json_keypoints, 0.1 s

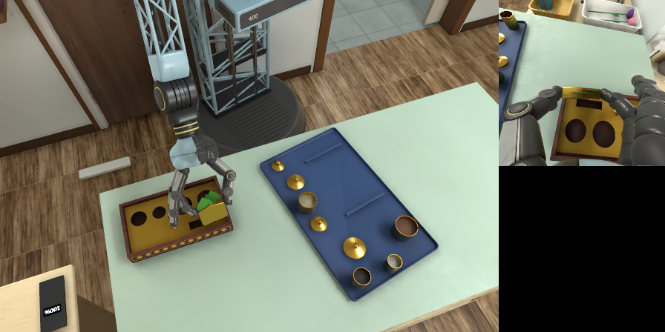R 670 -517 121, 71 -18 -68, -18 -98 8, 65, tips 0 -46 176, 30 95 176, 0 42 178, -30 94 177. Camera 1080 -630 948, -46 26 -85, 54 84 -3
{"arm": {"points": [585.4, -495.1, 203.0, 677.9, -475.4, 117.9, 663.0, -558.5, 124.5], "thumb": [0.0, -46.2, 175.6], "index": [30.3, 95.5, 175.9], "middle": [0.0, 41.8, 177.9], "ring": [-30.3, 94.4, 176.7]}}

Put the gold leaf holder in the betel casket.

{"arm": {"points": [569.3, -510.7, 192.2, 661.8, -507.4, 108.2, 643.5, -574.5, 114.4], "thumb": [0.0, -33.3, 173.6], "middle": [0.0, 22.8, 174.6], "ring": [-30.3, 94.4, 176.8]}}
